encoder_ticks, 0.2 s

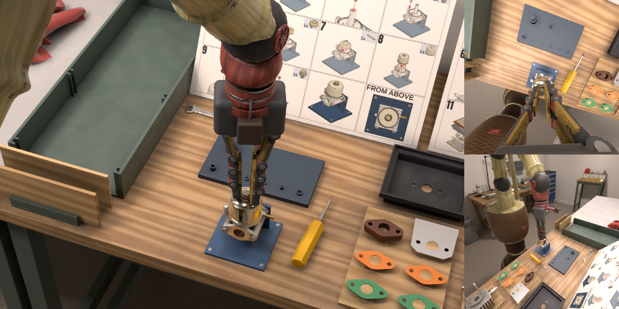R joints 19 16 24 99 0 41 147, 547 -174 124, 0 0 -100, 25 -97 0, 12. Torso joints 246. Base. Camera -183 -324 947, 68 16 -71, 25 -97 2
2260,2229,2319,3174,2045,2514,3720,12,246,0,0,2048

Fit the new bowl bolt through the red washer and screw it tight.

2260,2229,2319,3174,2046,2515,3720,16,246,0,0,2048
